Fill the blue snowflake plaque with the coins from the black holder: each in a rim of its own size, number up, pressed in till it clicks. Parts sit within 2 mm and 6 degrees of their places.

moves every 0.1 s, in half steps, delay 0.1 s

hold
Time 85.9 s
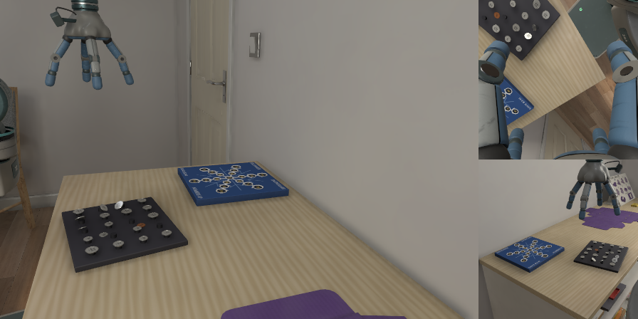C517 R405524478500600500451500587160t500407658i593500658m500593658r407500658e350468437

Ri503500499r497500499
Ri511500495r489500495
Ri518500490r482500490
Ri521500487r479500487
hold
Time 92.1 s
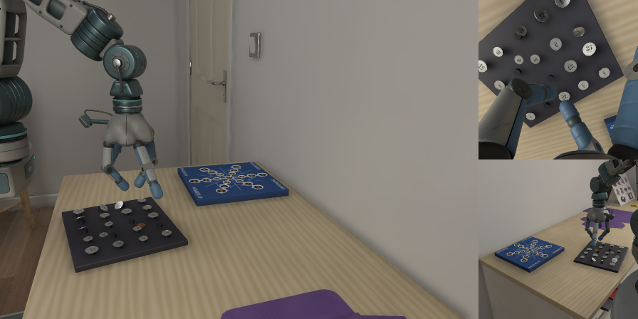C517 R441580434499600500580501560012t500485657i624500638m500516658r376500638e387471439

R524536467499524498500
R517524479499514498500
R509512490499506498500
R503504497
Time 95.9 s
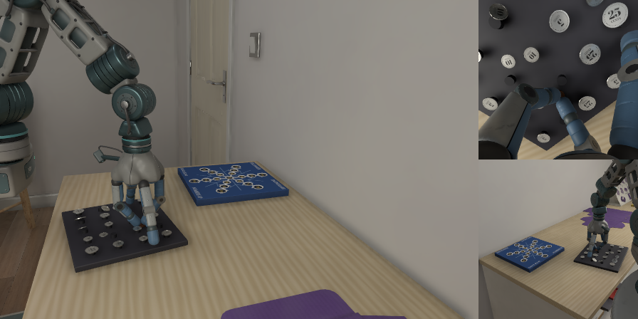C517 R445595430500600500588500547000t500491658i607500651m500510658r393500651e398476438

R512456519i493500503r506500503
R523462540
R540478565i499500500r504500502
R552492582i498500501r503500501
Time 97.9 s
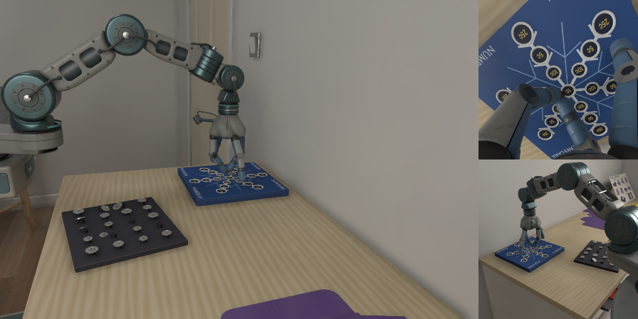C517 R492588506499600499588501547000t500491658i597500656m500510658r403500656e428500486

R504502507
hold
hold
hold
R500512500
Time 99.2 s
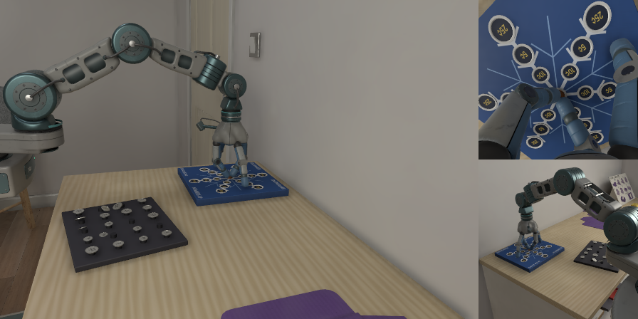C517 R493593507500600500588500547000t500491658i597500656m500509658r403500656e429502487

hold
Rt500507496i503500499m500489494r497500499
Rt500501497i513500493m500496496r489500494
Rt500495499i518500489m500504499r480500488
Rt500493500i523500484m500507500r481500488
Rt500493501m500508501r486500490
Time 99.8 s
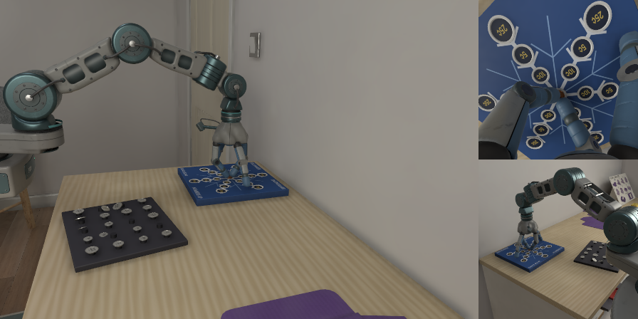C517 R493593507500600500588500547005t500487657i613500647m500511656r387500647e429502486

Rt500496501i511500491m500506501r489500491
R502498500502502499500m500503501r493500494
R502492500503502495500m500500501e495492486
R508488502504500491500m500499500
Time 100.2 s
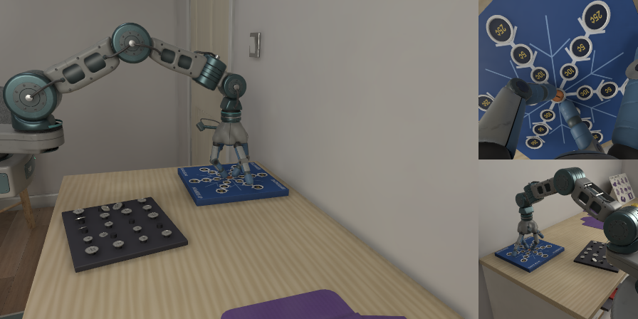C517 R493593508502600501588498547014t500484657i624500638m500517658r376500638e428501485

R515492508507500487500
R516500510507500487500
R507508506
R498514500
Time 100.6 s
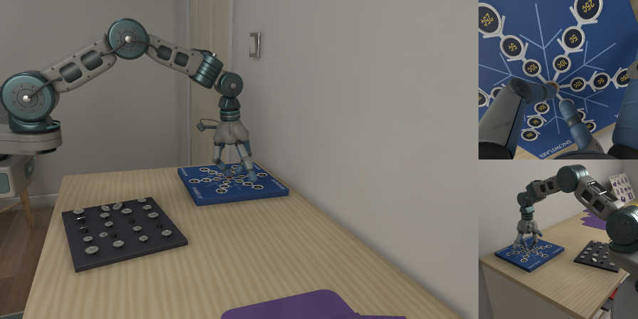C517 R496592509509599505588490547013t500484657i624500638m500516658r376500638e427500484

R492522498
R490526498t500499501
hold
Rt500494504
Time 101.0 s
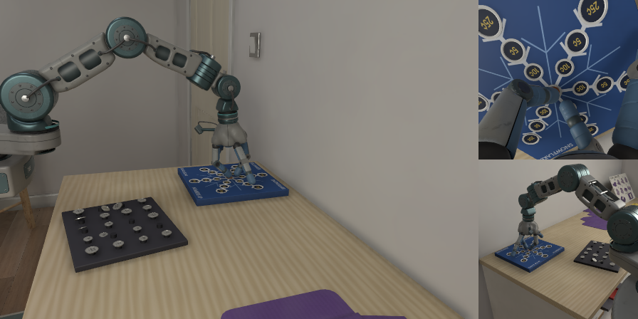C517 R495594508510599505588489546007t500490654i624500638m500516658r376500638e427499483

Rt500492505
Rt500490505
R500510502t500489506
R500496502t500488506
R491480494t500488506
R478462480500500502500t500489505
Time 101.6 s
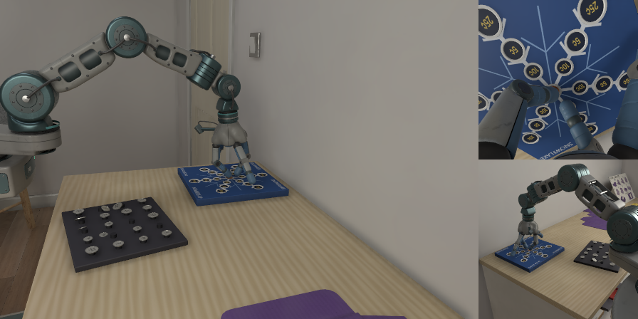C517 R495593509509599505588489547010t500487657i624500638m500516658r376500638e427499483

R460460460499500504500t500499500
R436476442t500505498
R422490428497500503500t500507497
R416496423497500505500
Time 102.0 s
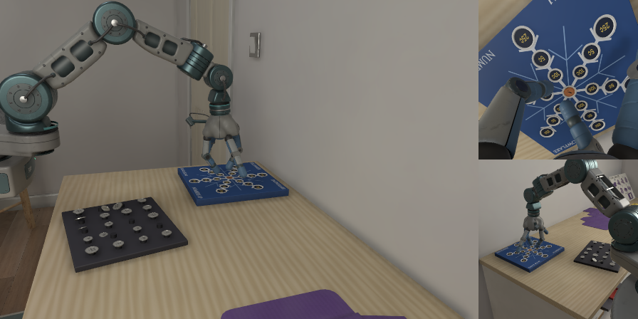C517 R486587501508600504588491547018t500479660i624500638m500516658r376500638e420489477

R417498425
R417498423499500506500t500501499
R417498423499500506500
R417498423497500505500
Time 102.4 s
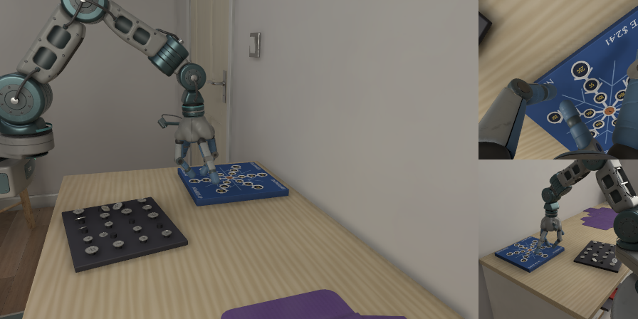C517 R469586485506600503588494547013t500484658i624500638m500516658r376500638e408479467

R417498425497500505500
R417498425499500506500
R424498429499500506500
R436498440497500505500
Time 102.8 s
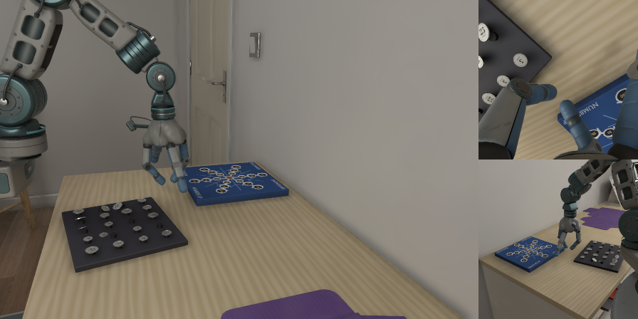C517 R451586469503600501588496547013t500484657i624500638m500516658r376500638e396473457

R451500456
R468500472499500504500e479496477
R481500483
hold
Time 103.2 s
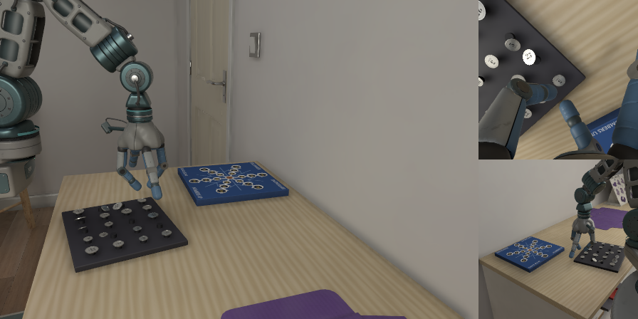C517 R439585458501600500588499547013t500484657i624500638m500516658r376500638e387470450

hold
hold
hold
R498512510
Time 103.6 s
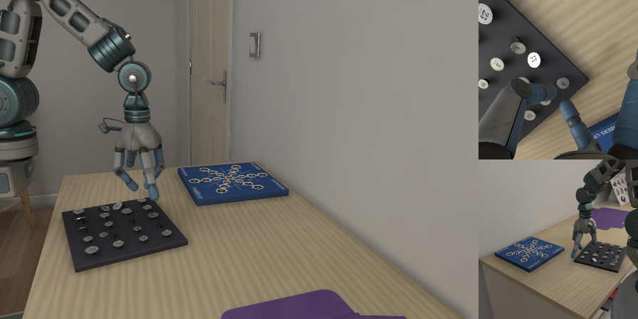C517 R439585458500600500588500547013t500484657i624500638m500516658r376500638e387470450

R493524519
R494528515
R499526504
R500522500
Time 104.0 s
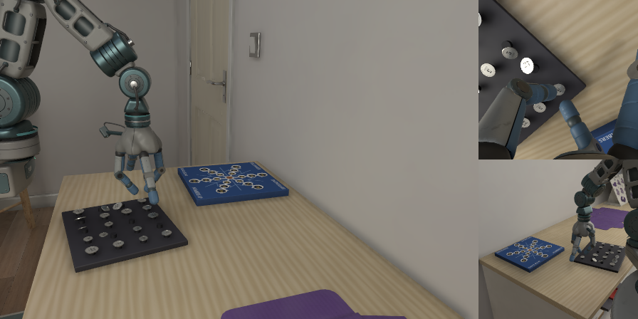C517 R438590460500600500588500547013t500484657i624500638m500516658r376500638e391471452

R500516500
R500510500
R500506500
hold
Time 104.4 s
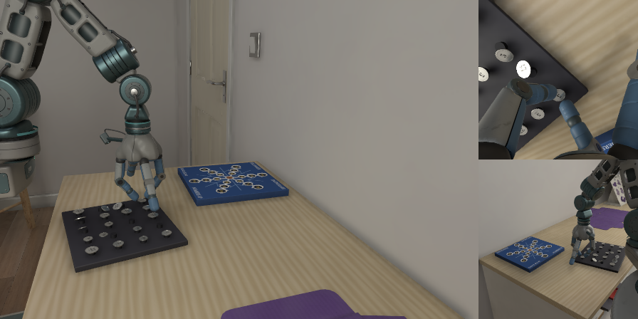C517 R438593460500600500588500547013t500484657i624500638m500516658r376500638e393472452

hold
hold
Rt500505500m500495500
hold
Rt500505500m500495500
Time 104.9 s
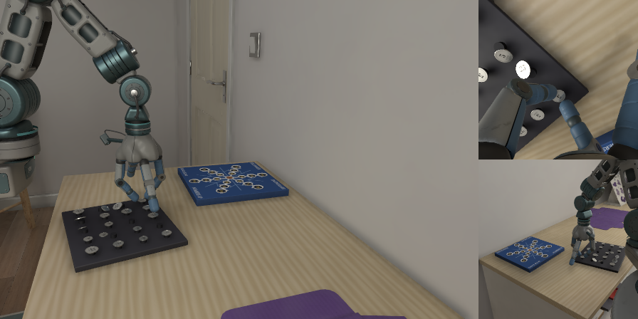C517 R438593460500600500588500547011t500485657i624500638m500515658r376500638e393472452

Rt500505500m500495500
Rt500505500m500495500
Rt500503500
Rt500503498i499500501m500495497r502500501
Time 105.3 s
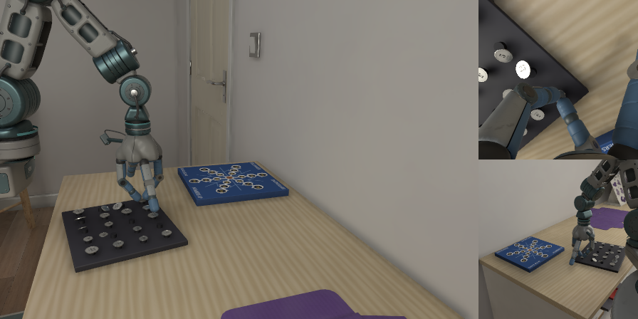C517 R438593460500600500588500547001t500490658i624500638m500511658r376500638e393472452

Rt500506495i494500505m500490493r505500505
Rt500508494i493500506m500487491r507500506
Ri493500506m500487492r507500505
Ri493500505r507500505
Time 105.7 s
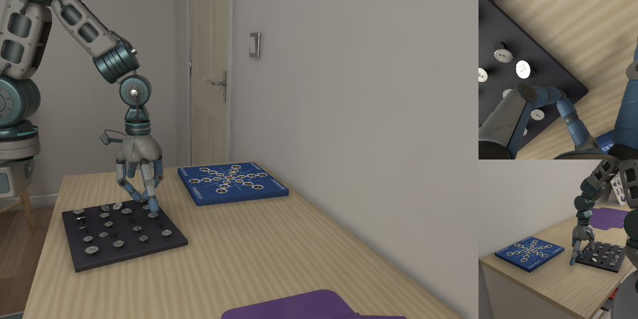C517 R438593460500600500588500547001t500490657i620500641m500511658r379500641e393472452

R500494500t500508496i493500505r507500505
R500480500i493500505r507500505
R506470508i493500505r507500505
R520468521i493500505r507500505
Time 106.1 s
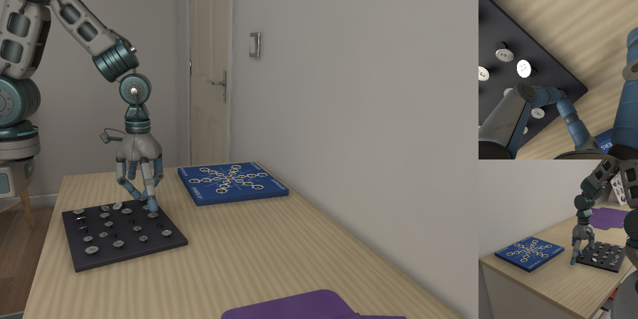C517 R438592460500600500588500547002t500490657i612500647m500511658r388500647e392471452

R537476542i493500504r507500504
R554488558i493500504r507500504
R564498569r507500504
R565502571i495500503r507500503
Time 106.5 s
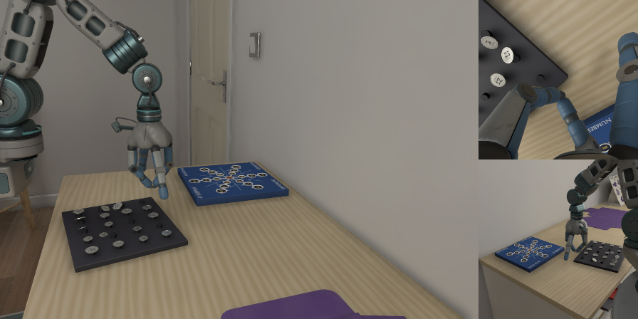C517 R445586468500600500588500547002t500490657i604500653m500511658r396500652e394472456

R565500573
R565500571
R565500571
R565502571
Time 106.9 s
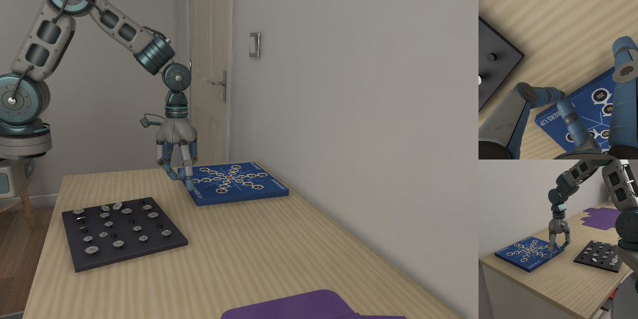C517 R461587485499600500588500547002t500490657i600500655m500511658r403500655e408479469

R559504565
R549508555
R538510540
R527510527
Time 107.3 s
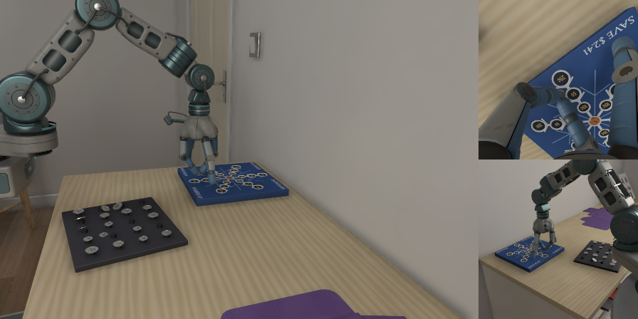C517 R472587497499600500588501547002t500490657i599500655m500511658r403500655e415484476

R513506515
hold
hold
R500500500
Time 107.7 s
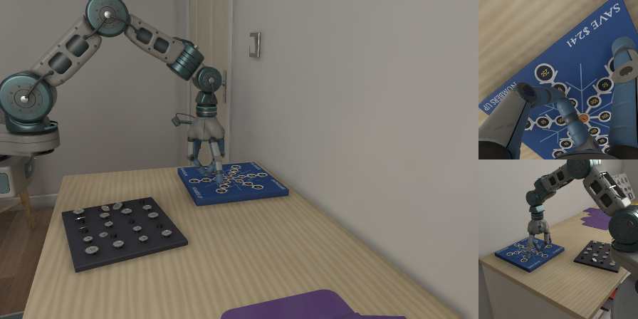C517 R475589501500600500588500547002t500490657i599500655m500511658r403500655e417487479

hold
R500504500
R500514500
R500520502
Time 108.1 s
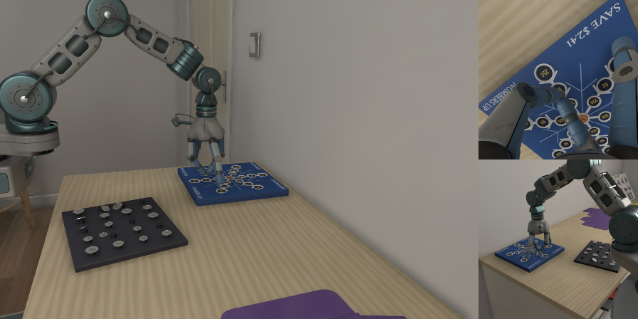C517 R475590501500600500588500547002t500490657i599500655m500511658r403500655e417487479

R500518502
R500512500
R500508500
R500504500
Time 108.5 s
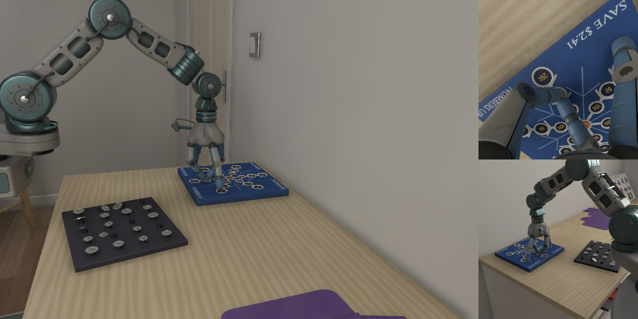C517 R475593501500600500588500547002t500490657i599500655m500511658r403500655e419488480

R500502500
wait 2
Rt500507496i503500498m500488493r497500499
Rt500502498i511500493m500495496r489500495
Rt500496500i518500488m500503499r480500488
Rt500494500i517500489m500505500r481500488
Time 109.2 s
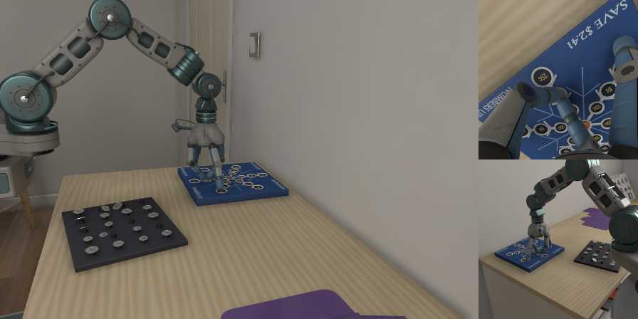C517 R476593501500600500588500547002t500490657i602500654m500511657r400500654e419488480

Rt500494501i516500488m500506501r486500490
Rt500494501r489500491
R500496500t500498501
R502492500501500496500m500501500
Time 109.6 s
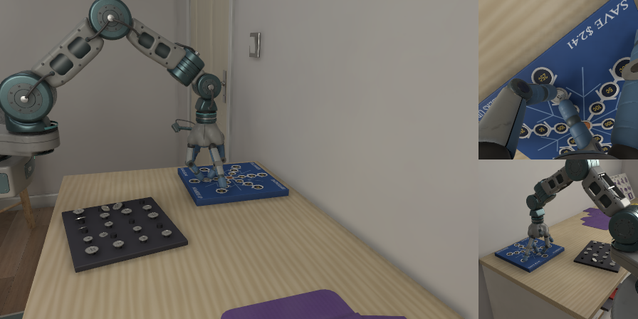C517 R475593501500600500588500547013t500484658i622500640m500515657r381500642e419489480

R507490504504500491500t500501500
R517492508508500485500
R517498508507500487500
R509506504
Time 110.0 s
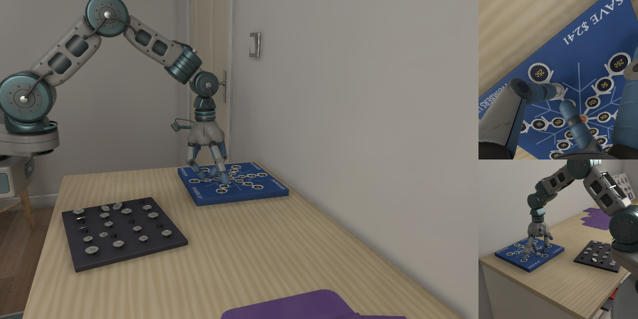C517 R477592502506600503588493547014t500483658i624500639m500516657r376500638e417487479

R500516500
R494522499
R494524499
hold
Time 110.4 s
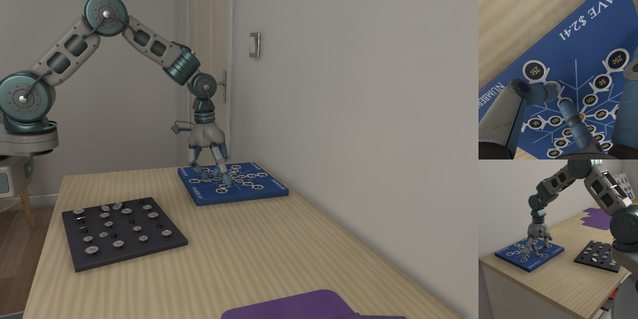C517 R478593502509599505588490547009t500488655i624500639m500516657r376500638e417487478

R500518502t500494503
Rt500493504
Rt500492505
R501508502t500491505
R501494502t500490506
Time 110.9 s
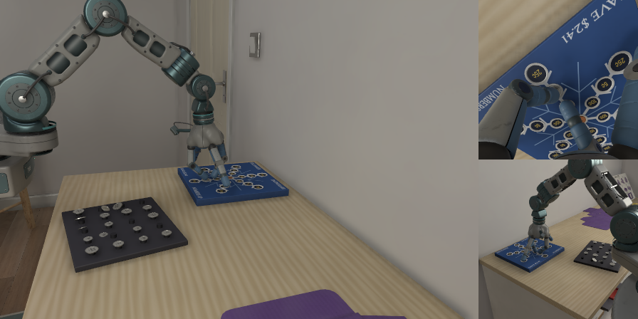C517 R477593502509599505588490547008t500489655i624500639m500516657r376500638e417487478

R494478492t500490505
R483462475500500502500t500491504
R471462450497500503500t500500499
R456478424t500505497
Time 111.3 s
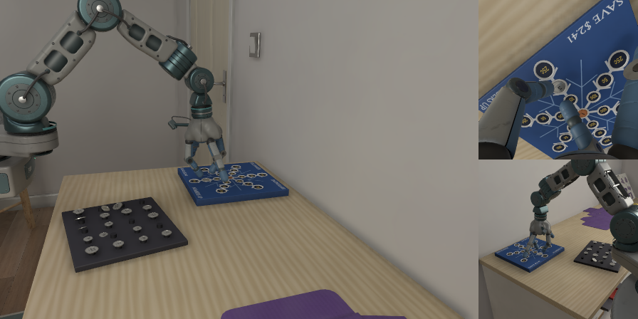C517 R474587497508600504588491547019t500478660i624500639m500516657r376500638e413482474

R446492407499500504500
R443496402499500506500e460476435
R443498402497500505500e461480437
R443498402497500505500
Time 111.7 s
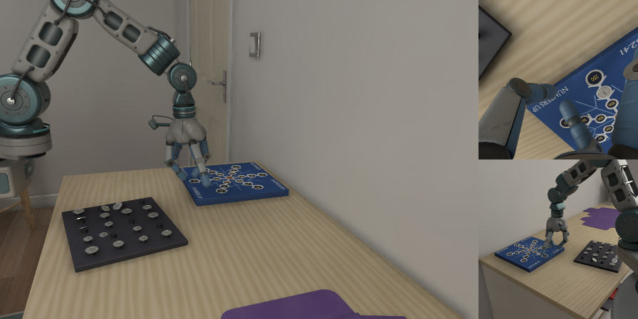C517 R462586477505600502588494547014t500483657i624500639m500516657r376500638e404476461

R442496404499502506500
R442496404499502506500
R447498409497500505500
R454498423497500505500
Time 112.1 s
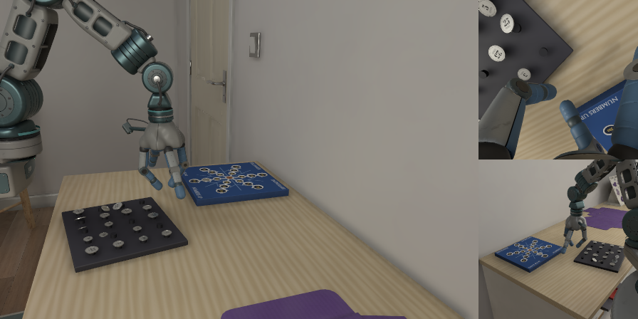C517 R450585456502600501588497547014t500484657i624500639m500516657r376500638e395473450

R466500445
R478500462497500503500
R489500479
R496500493
